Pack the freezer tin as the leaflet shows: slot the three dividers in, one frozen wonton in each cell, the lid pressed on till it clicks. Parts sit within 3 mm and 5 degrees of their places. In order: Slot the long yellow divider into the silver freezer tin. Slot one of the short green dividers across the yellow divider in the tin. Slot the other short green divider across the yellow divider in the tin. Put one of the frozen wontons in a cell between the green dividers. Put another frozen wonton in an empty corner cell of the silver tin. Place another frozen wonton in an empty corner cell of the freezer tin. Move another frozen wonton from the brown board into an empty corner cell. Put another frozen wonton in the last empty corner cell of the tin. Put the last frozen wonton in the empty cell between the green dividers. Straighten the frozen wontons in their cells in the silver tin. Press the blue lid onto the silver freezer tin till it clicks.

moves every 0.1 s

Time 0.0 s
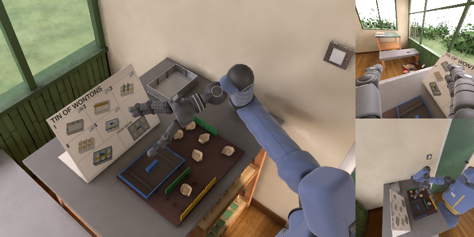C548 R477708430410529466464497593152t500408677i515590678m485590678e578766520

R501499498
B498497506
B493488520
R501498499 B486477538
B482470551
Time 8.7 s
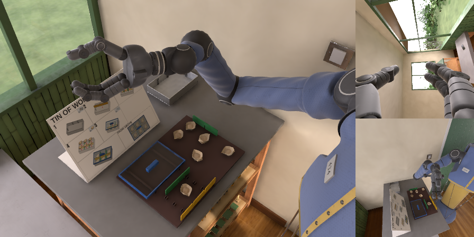C548 R445629407406489467495598480060t500452677i515534678m485534678e558727495

Rt500512500i500488500m500488500
Rt500512500i500489500m500489500
Rt500512500i500495500m500495500
Rt500512500i500496500m500496500
R501498497t500512500
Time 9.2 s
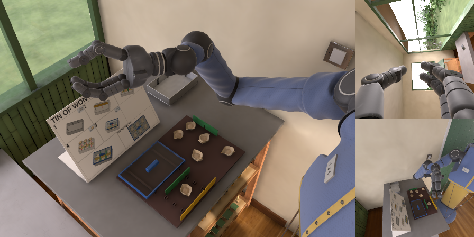C548 R445629407406488467495598480029t500471677i515522678m485522678e558728495

R502496496t500504499i500495499m500495499
Rt500503500i500499500m500499500
Rt500505499i500497499m500497499
Rt500511497i500494498m500494498
Rt500501500i500502500m500502500
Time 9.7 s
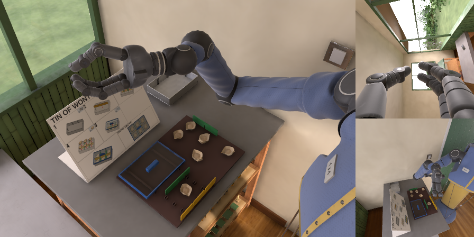C548 R445629406406488467495598480013t500481675i515517677m485517677e557727495

hold
R501495498e504501499
R501489498e504495499
R501482498e504487500
R502477498e504481502
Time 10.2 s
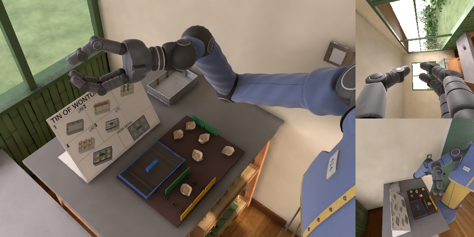C548 R445623406406488467495598480022t500477676i515521678m485521678e557724494

R502472498e502476503
R501471498e500474504
R501474498e502478502
R501477498e504480501
R501476498e504480501
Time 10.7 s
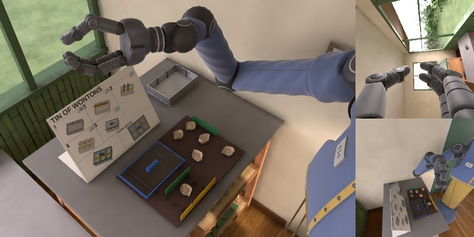C548 R445609406406488467495598480022t500477676i515521678m485521678e556709495

R501477498e504481501
R501478498e504482501
R501478498e504483501
R501478498e504483501
R502478498e505483501
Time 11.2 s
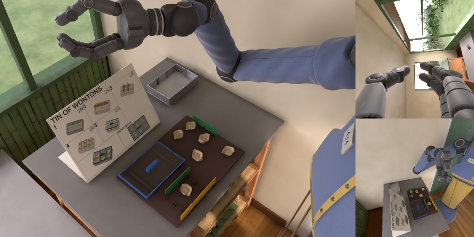C548 R445597406406488467495598480022t500477676i515521678m485521678e556697495

R502480498e507485499
R501485498e509490498
R501492498
hold
hold
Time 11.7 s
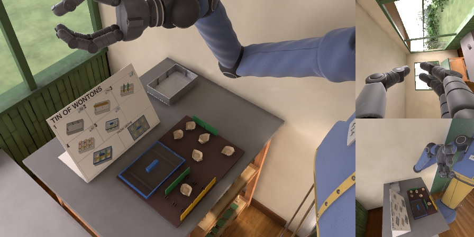C548 R445593406406489467495598480022t500477676i515521678m485521678e557692495

hold
hold
R502498498499500500500
R500502500495501499500
R497506503490502497500
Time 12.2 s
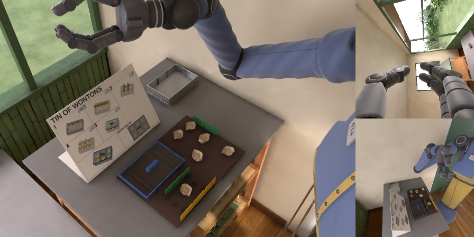C548 R445594407406488468496597475022t500477676i515521678m485521678e557693494

R496508505486503496500
R496510507484504496500
R497512508483504495500
R497515509482505494500
R497518510480505494500
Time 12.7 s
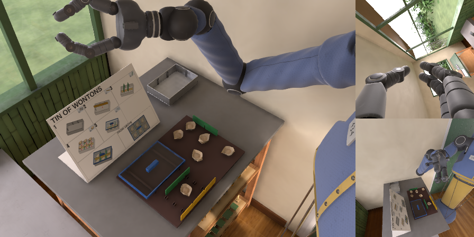C548 R442600412403488478501586449022t500477676i515521678m485521678e561704485

R496520511479506494500e513531472
R497522513478507493500e513531470
R498526514476507493500e515530470
R499529514475507493500e517530470
R500532515475508492500e518529467
